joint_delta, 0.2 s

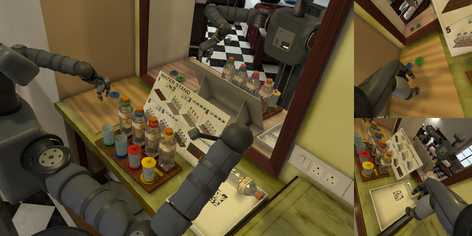R joints 97 87 -64 87 109 -92 -28, 442 -501 312, 0 0 -100, 82 57 0, 24, tips 15 20 124, 15 74 126, 6 44 74, -10 40 66, -22 39 60. L joints 87 56 -88 122 50 -89 85, 521 243 120, 0 4 -100, -94 -34 -1, 13, tips 15 -27 125, 15 -67 126, 7 -44 74, -10 -41 66, -21 -39 59. Torso joints 643. Base. Camera -126 -820 966, 59 53 -62, 71 -70 7

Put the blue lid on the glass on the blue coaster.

R501499501498499498500500t500500500i500500499m500500500r500500500l500500500 L504490482399498528503499t500500500i499499500m500500500r500500499l500500500 T499 B500500500
